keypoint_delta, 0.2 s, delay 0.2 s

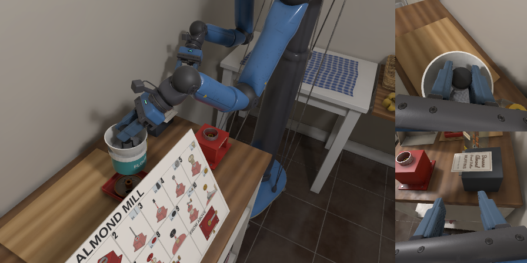R -17 633 1053, -23 57 -79, -96 0 28, 55. L -170 546 611, -74 63 -23, -29 0 96, 30. Base. Camera 1628, 4 66 75, 100 -6 0

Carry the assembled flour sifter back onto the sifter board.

R500500500 L435530444514500454502500510 B500500500
